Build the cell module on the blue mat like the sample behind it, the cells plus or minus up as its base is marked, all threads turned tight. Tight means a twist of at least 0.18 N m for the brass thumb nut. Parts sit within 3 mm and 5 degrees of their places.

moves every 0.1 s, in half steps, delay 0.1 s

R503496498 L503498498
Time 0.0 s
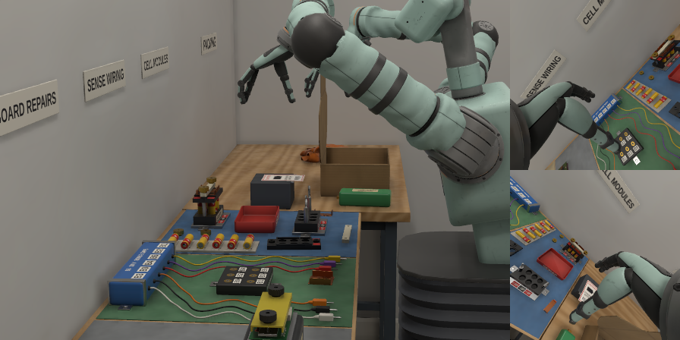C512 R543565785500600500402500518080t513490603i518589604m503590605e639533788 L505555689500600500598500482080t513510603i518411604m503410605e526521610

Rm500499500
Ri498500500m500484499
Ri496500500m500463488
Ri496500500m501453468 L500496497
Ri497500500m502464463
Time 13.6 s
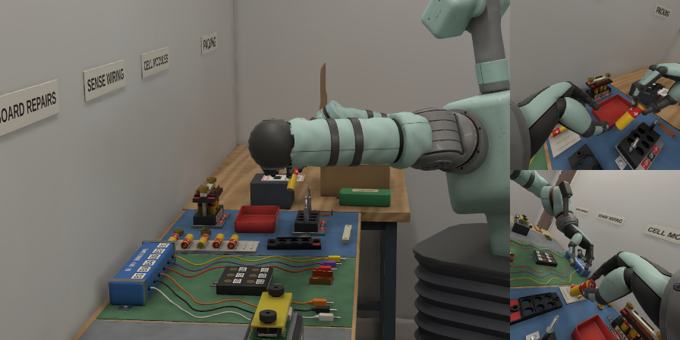C512 R522605754480586453424456452006t513525604i514551605m505538553e618588801 L508606732524573564594499465015t512480604i513441605m505463559e508564623

R512518509544504479500 L431550461445484513500m500500502
R506528505543504481500 L431552464444484515500m500500502
R504534499540504483500 L437552469445482513500
R502540496535504484500 L447554475448482514500m500500502
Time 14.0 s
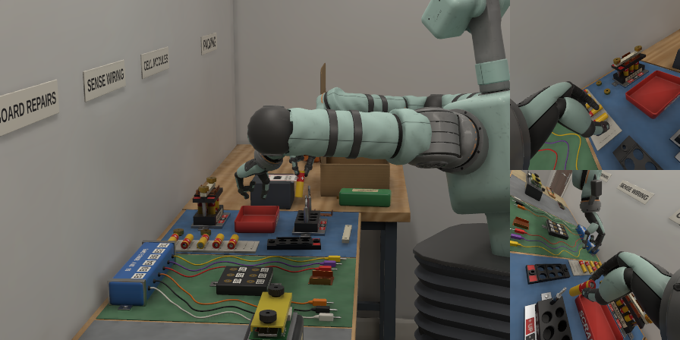C512 R524610757491598480419481445006t513525604i514551605m505538552e616579801 L494617724512592537597497476016t512480604i513441605m505464561e507561628

R502542496526502488500 L460550487455486513500e492506573
R503538498514500495500 L478542501464490512500
R503526498506500498500 L492528509476494508500
R503510500
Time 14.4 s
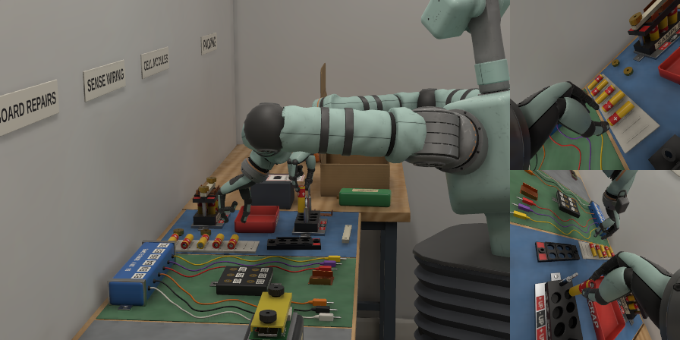C512 R524620757500600499417499444006t513525604i514551605m505538552e611576799 L484628719501600505599499487016t512480604i513441605m506464563e505562642

L503498500
R503496498
hold
R502498499 L501506504
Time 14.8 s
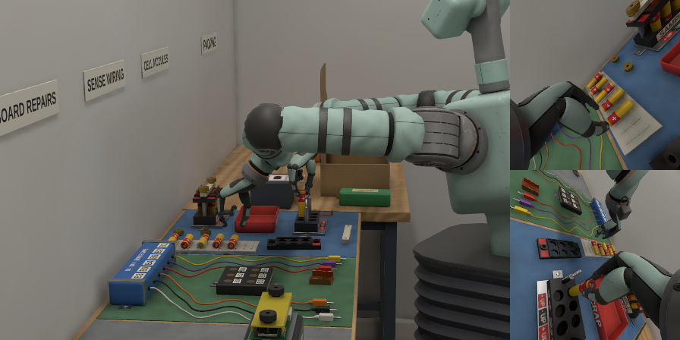C512 R525621757500600500417500444006t513525604i514551605m505538552e611577799 L484630720500600500599500488016t512480604i513441605m506464563e505563645

R500502497t502511497 L498520514
R500504497503500500500 L498532517498498501500
R500504497 L498540514
R502506496503500500500 L499536508t500499500i500502500
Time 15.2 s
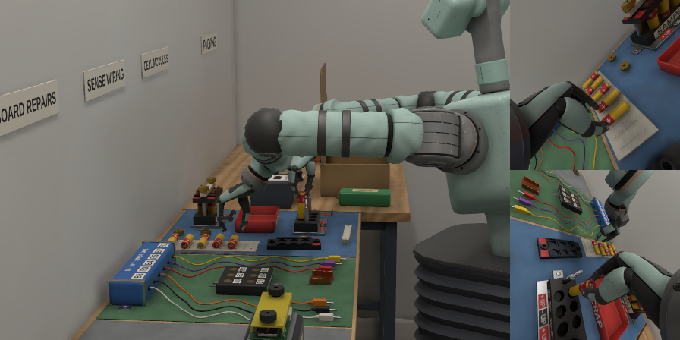C512 R524622757500600501417501445006t514525604i514551605m505538552e610577798 L483636723500600500599500489016t512480604i513441605m506464563e505568650

R503512498 L501524502t501494499i501506499m500500499
R503514498 L504514499t501496500i500505500m499500500
R502512499 L503506500t500496500i500505500
R502508499 L502502499t500498501
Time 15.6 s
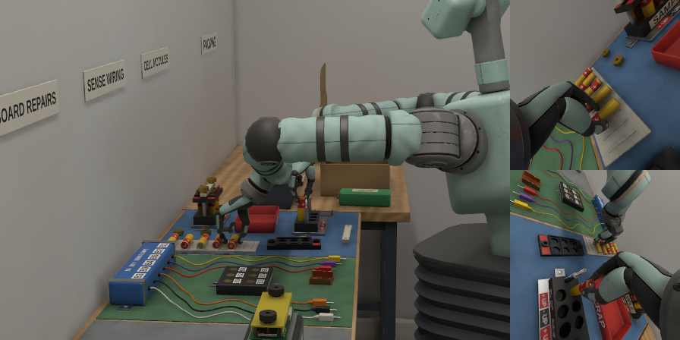C512 R524625757500600502417501445006t514525604i514551605m505538552e610579798 L483641724500600500599500489010t513477604i513445605m505464562e505571651

Lt500497500i500504500
Lt500496500
Lt500498499i500503499m501500500
Lt501493498i501508497m501500498
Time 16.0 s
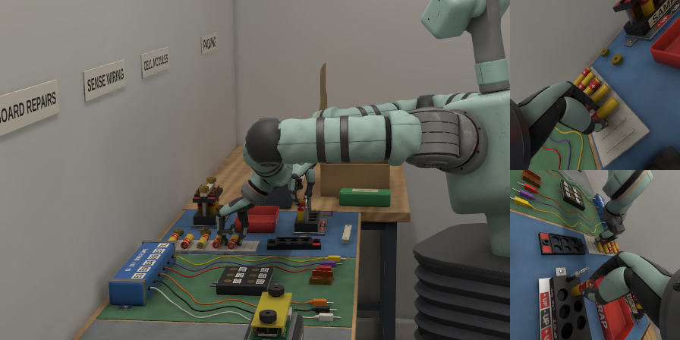C512 R524627757500600502417501445006t514525604i514551605m505538552e610579798 L483642724499600500599501489007t513475605i513447606m505464562e505571651

Lt501488496i502512495m500500497
Lm500500497
R503500500t501506498i500494498 L502488499t501487496m500500497
R503504500t500501500i500499500 L503474500502500499500i502511497m500500497
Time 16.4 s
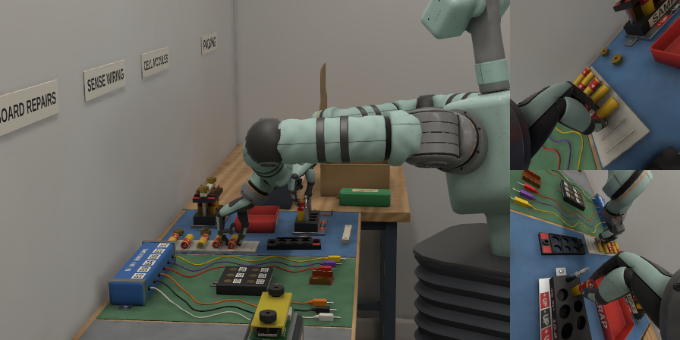C512 R524627757500600502417501445006t514525604i514551605m505538552e610580798 L483642724499600500599500489005t513474604i513449605m505464560e505571650

R503504498t500499500i500501500 L507462502503502498500t501488497
Rt500499500i501502500 L514456505508504497500m500500497
Rt500498500i500502500 L522454509515506496500
Rt500498500i500502500 L530456513524508495500
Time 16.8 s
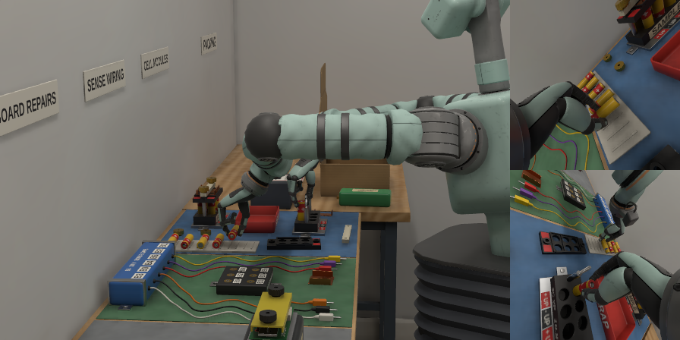C512 R524628757500600502417501445009t513524604i514553605m505538552e610580798 L485634725501600505599499487005t513474604i514448605m505463556e505567647

R502490499t500498500 L536456515530508493500i501512496m500500498
R502474499i500502500m500499504 L544460519533510491500
R503458500498500501500t499496500i499506500m500500505 L548462521536510491500
R501444502492500503500m500500505 L549462523536510491500m500499499
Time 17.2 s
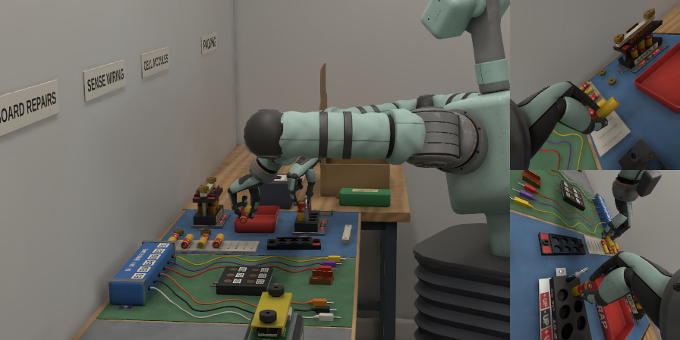C512 R524626757500600502417501445012t513522604i514555605m505537553e610579798 L492627729507597524598497481005t513474604i513448605m505463554e505565641

R498430501480498507500m500500505 L548464521536512491500e502504476
R498420504466496515500t500498500m500500504 L548464524537512490500
R496414505456496521500i500501500m500499504 L547466523536510491500
R495412506451494521500 L543468521533510491500
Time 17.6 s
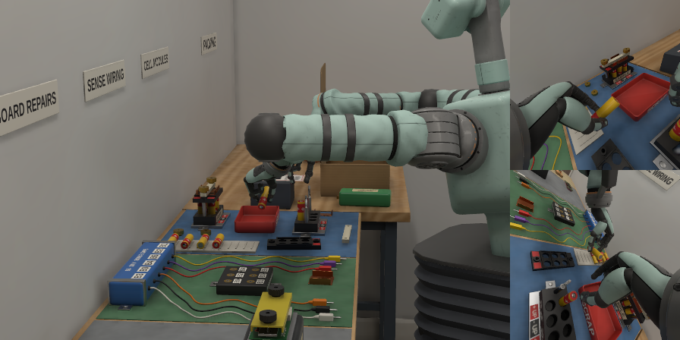C512 R523611757494599487418488444018t513518604i513560605m505537560e613577800 L503619735517586548596497472006t513474604i513449605m505463553e505566635

R493428500451494521500 L539472519528510491500
R493460490454496519500 L535476517525508494500
R491490484462498516500 L531478515524506495500
R492510479470498513500 L527480513521506494500
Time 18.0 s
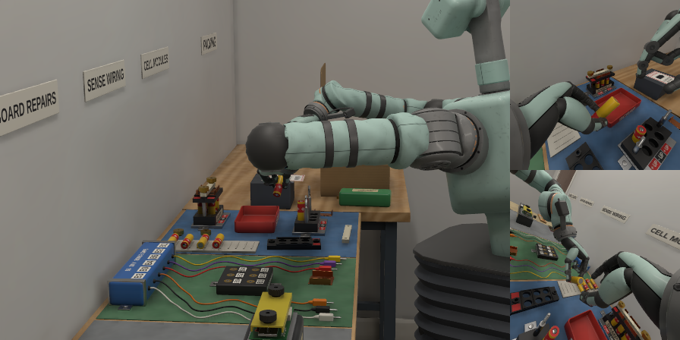C512 R521596755480584451425454452018t513518604i513561605m505536562e616588800 L512612740526571566594499465006t513474604i513449605m505462553e506572631

R495516484480498510500 L519486508515506496500
R500508490 L510492503
R502502496
hold
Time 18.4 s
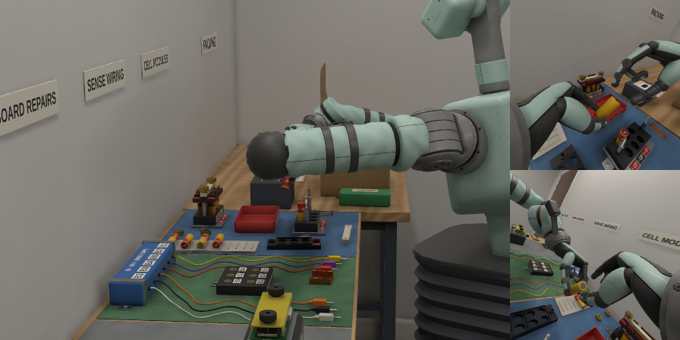C512 R519599752476577441428445458018t513518604i513561605m505536562e616594798 L515610742530564571592500462006t513474604i513449605m505462553e506574630

hold
R502504489498500501500
R499512478t500502500i500498500
R497514480
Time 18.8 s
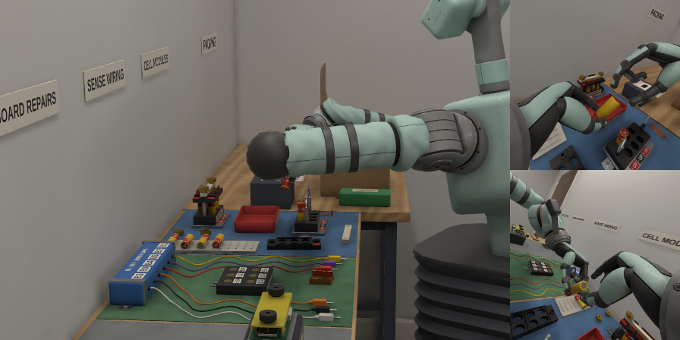C512 R519600751475576440429444458018t513518604i513561605m505536562e616595797 L515609742529564571592500462006t513474604i513449605m505462553e506574630

R498512484t500506499i500494499m500500499
R500508490t500504500i500497500m500501500
R501504494t500504500i500497500
Ri500498501m500500501
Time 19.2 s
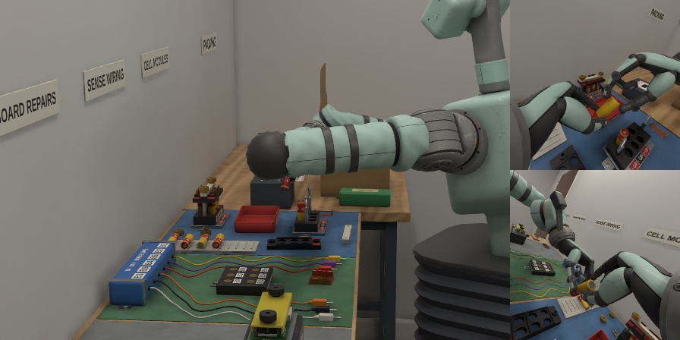C512 R518603748475576440429444458012t513522604i513557605m505536562e615597796 L515610742530564571592500462006t513474604i513449605m505462553e506574630

Rt500503500i500497500
Rt500503500i500496500
Rt500503500i500495500
Rt500503500i500498500
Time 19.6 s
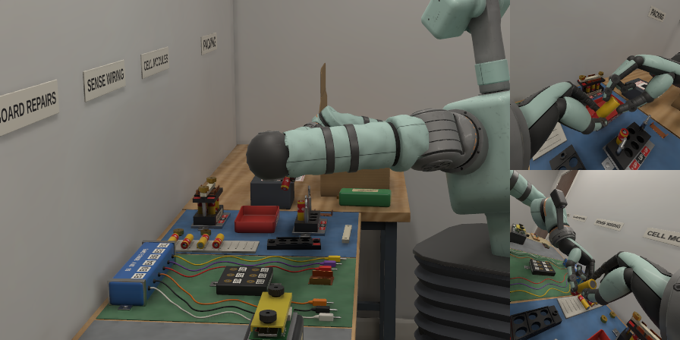C512 R518603748475576440429444458008t513525604i513555605m506536562e615597795 L515610742529564571592500462006t513474604i513449605m505462553e506574630

Rt500503499i500496499m500500499
Rt500508498i501492497m500500498
Rt501511496i502488496m500500497
Ri502489496
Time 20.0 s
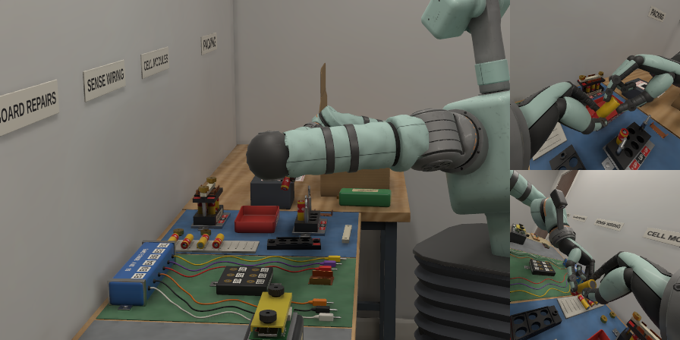C512 R518603748475576440429444458006t513526604i513552605m506536561e615597795 L515610742529564571592500462006t513474604i513449605m505462553e506574630

Rt501513496i502489496m500500497
hold
Rt501512497m500500497
hold
Lt501491497i502509497
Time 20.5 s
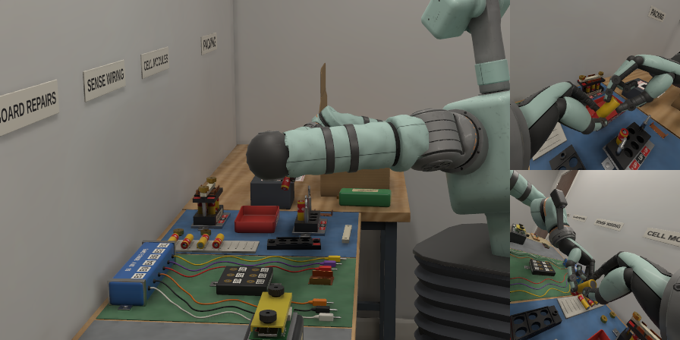C512 R518603747475576440429444458005t513527604i513552605m506537557e615597795 L515610742529564571592500462006t513474604i513449605m505462553e506574630

Rm500500497 Lt500497499i500503499
Lt500501500i500499500
Lt500501500
Lt500502500i500498500
Rm500501499 Lt500502500i500498500
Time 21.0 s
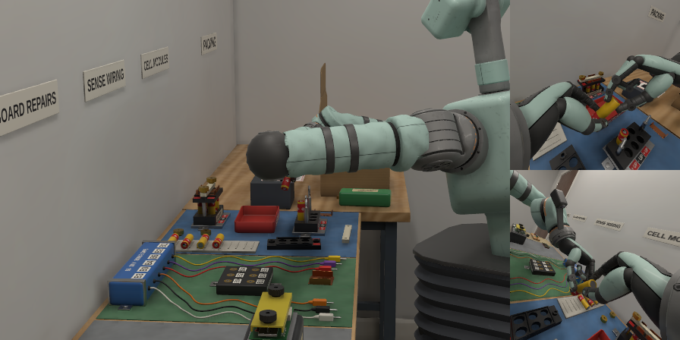C512 R518603748475576440429444458005t513527604i513552605m506537554e615597795 L515610742529564571592500462009t513476604i513447605m505462553e506574630

Lt500503500i500497500
Li500497500m500500501
Lm500501505
Lm500501506
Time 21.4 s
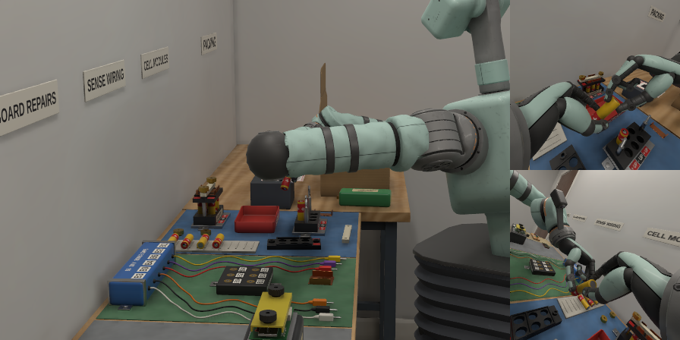C512 R518603748475576440429444458005t513527604i513552605m506538553e615597795 L515610742529564571592500462013t513479604i513444605m505463554e506574630

R504496502 L502494496t500502500i500497500m500501506
R510500517504500499500e506490508 L497482482m500500504
R517502532512502496500 L485470466498498501500m500500502
R520500540521502492500 L464478455485494504500m500500502
